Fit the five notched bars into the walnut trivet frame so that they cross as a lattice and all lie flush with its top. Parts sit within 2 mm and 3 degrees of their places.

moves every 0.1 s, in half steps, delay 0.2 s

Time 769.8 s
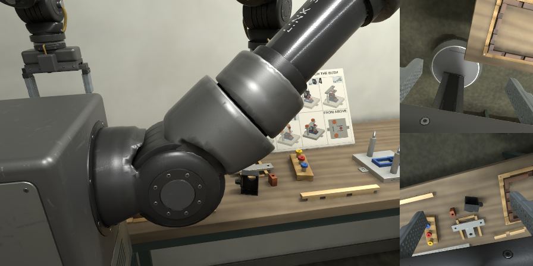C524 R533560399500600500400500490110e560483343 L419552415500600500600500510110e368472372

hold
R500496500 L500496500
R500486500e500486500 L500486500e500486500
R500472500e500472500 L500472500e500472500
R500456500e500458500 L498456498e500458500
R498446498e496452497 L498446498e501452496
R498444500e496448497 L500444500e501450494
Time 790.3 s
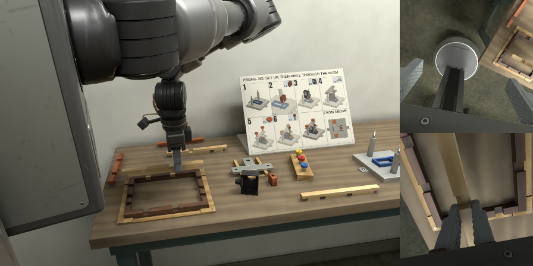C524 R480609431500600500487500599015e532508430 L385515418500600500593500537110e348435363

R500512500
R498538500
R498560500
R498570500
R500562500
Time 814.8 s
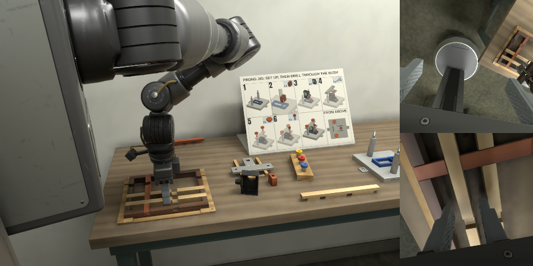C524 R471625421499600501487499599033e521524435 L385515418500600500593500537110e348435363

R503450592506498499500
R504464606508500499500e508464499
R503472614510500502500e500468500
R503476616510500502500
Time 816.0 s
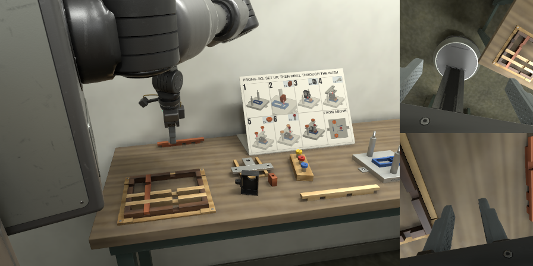C524 R473606479497598518486481597033e521509437 L385515418500600500593500537110e348435363

R503500604510500500500
R503504592508500501500
R501508577508500501500
R501512555
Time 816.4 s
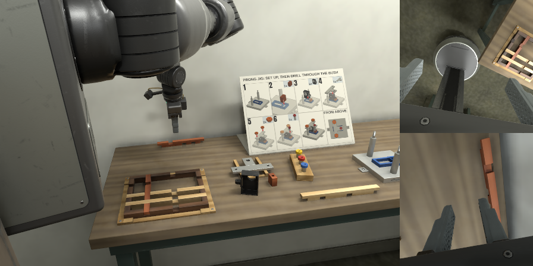C524 R474606500496597525486475596033e512510440 L385515418500600500593500537110e348435363

R500512538
R501508520
hold
hold
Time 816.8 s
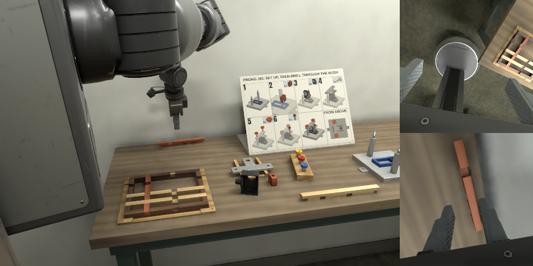C524 R474608511496596527487473595033e504513443 L385515418500600500593500537110e348435363

R500500498502500500500
hold
hold
R498500500
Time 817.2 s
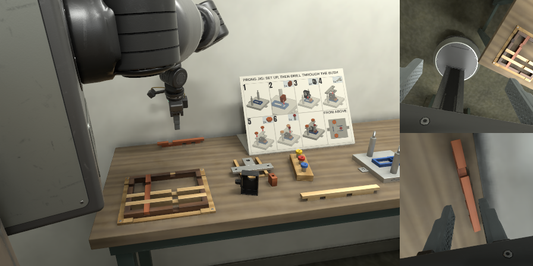C524 R474608511496596528486472595033e503514443 L385515418500600500593500537110e348435363

hold
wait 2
R498500500
hold
hold
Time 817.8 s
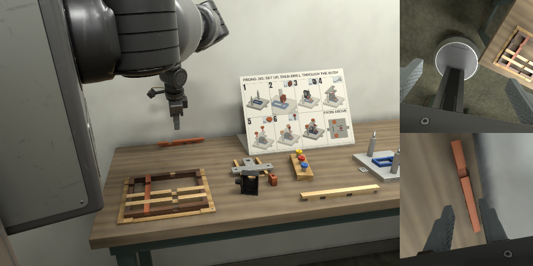C524 R474608511496596528486472595033e504514443 L385515418500600500593500537110e348435363

hold
R499520504
R498542510
R497568518
R498576522500500498500
R496574522
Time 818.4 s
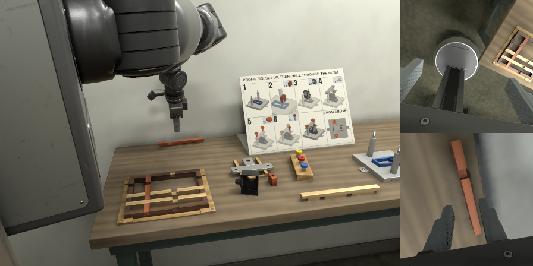C524 R474612512495596528486472595033e501517443 L385515418500600500593500537110e348435363

R497562518
R498546512500500500500
R499530508
R499516504
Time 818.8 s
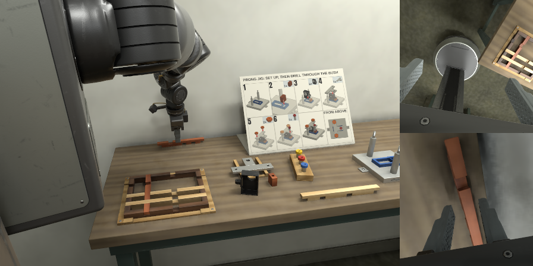C524 R473625516496596527486472595033e490529443 L385515418500600500593500537110e348435363

R500506502
hold
hold
hold
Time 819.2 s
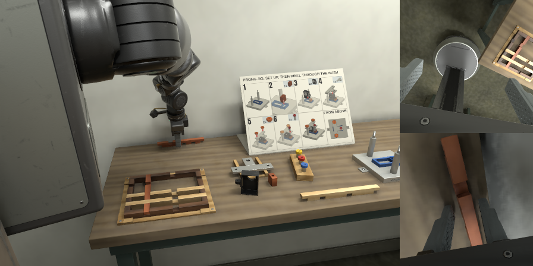C524 R473630517496596527486473595033e484534442 L385515418500600500593500537110e348435363

hold
hold
R502498500
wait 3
R500500498500500500467
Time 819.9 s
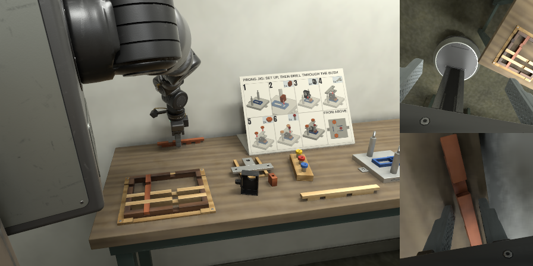C524 R473629517496596527486472595033e484534442 L385515418500600500593500537110e348435363

hold
hold
hold
hold
R500502502
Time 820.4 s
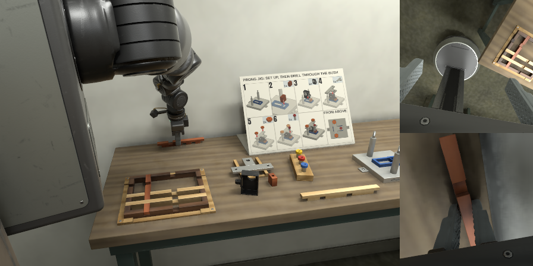C524 R473629517496596527486472595016e485533442 L385515418500600500593500537110e348435363

hold
hold
hold
R500478498
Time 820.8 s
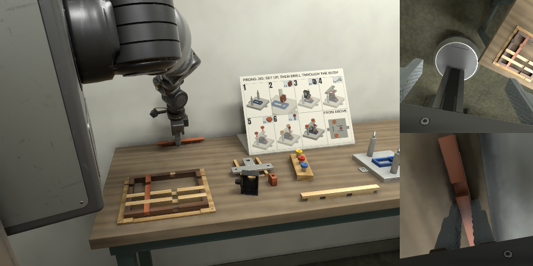C524 R473629517496596527486472595015e485533442 L385515418500600500593500537110e348435363

R501454494498502500500
R503430480495510503500
R501428456493522505500
R502438429492536509500
R501454409490548510500e594452484
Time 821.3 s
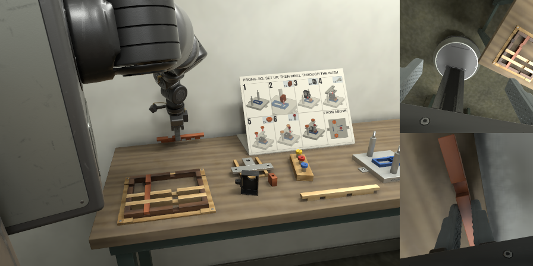C524 R473624516497596527487473595015e491526443 L385515418500600500593500537110e348435363

R504472395488556512500
R503482389488562512500
R503490385486564512500
R503492385486564510500
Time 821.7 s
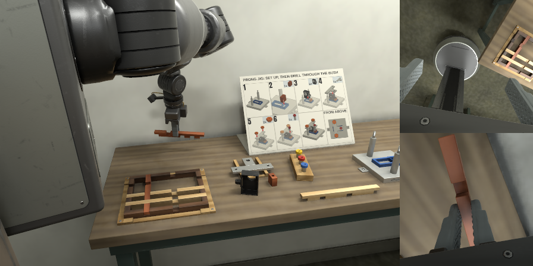C524 R474613500497597522518478596015e509517441 L385515418500600500593500537110e348435363

R504496383486566510500
R504498383486566508500
R504502381485566506500
R504504383485566506500e531504483
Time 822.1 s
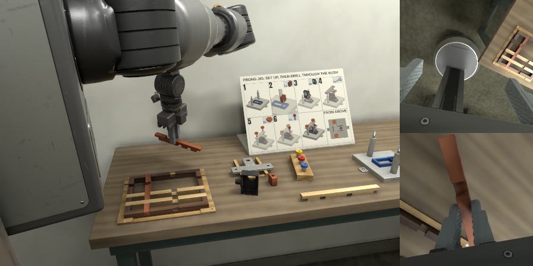C524 R474611481498599517552487584015e521517436 L385515418500600500593500537110e348435363

R502510383487566504500
R503512387487566504500
R502520395487560502500
R504526407490552500500
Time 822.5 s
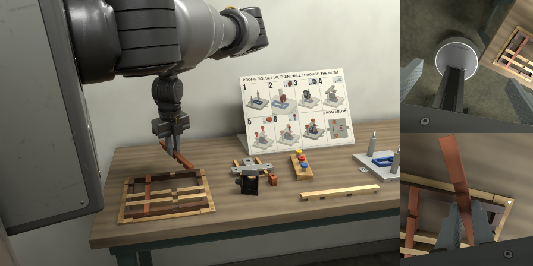C524 R475611457499600509586497551015e528518432 L385515418500600500593500537110e348435363

R502536429492538501500
R502542452492526499500
R500542476494514499500
R500532490
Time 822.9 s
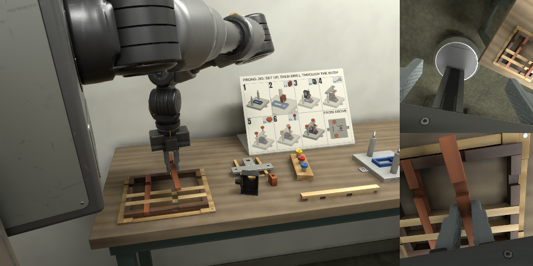C524 R475616439500600503598500519015e530523430 L385515418500600500593500537110e348435363

R500518498
hold
hold
hold
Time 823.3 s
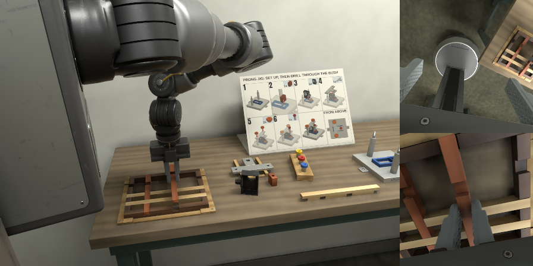C524 R475622436500600500599500513015e529527430 L385515418500600500593500537110e348435363

hold
R498502502
R500504502
R500508502
